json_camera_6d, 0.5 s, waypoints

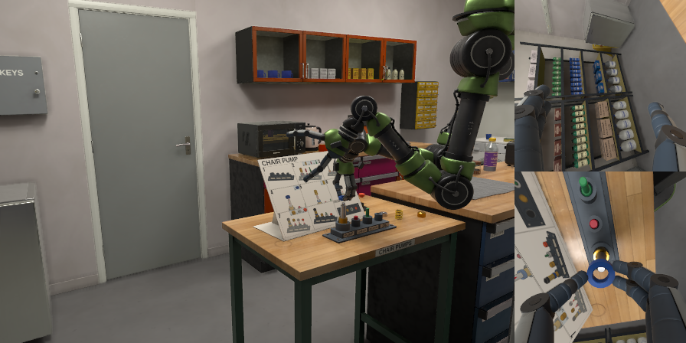R 336 93 1446, 3 98 19, 39 17 -91, 31, tips 0 -25 145, 12 24 146, -12 23 146. L 131 -48 1150, -91 32 25, 36 93 11, 126, tips 0 75 145, 12 -74 147, -12 -74 147. Base. Camera 537, -2 -98 -19
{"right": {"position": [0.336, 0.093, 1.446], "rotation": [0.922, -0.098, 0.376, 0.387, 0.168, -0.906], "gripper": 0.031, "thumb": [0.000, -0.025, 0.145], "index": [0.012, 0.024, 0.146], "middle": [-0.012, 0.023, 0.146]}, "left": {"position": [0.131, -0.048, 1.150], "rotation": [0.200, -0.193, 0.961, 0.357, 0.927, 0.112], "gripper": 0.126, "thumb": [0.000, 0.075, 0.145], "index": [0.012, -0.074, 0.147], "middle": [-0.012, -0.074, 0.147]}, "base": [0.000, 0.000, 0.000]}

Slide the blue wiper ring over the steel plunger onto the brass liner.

{"right": {"position": [0.334, 0.097, 1.444], "rotation": [0.922, -0.094, 0.376, 0.387, 0.167, -0.907], "gripper": 0.016, "thumb": [0.000, -0.020, 0.144], "index": [0.012, 0.021, 0.145], "middle": [-0.012, 0.020, 0.145]}, "left": {"position": [0.132, -0.048, 1.150], "rotation": [0.201, -0.192, 0.961, 0.356, 0.928, 0.111], "gripper": 0.126, "thumb": [0.000, 0.075, 0.145], "index": [0.012, -0.074, 0.147], "middle": [-0.012, -0.074, 0.147]}, "base": [0.000, 0.000, 0.000]}
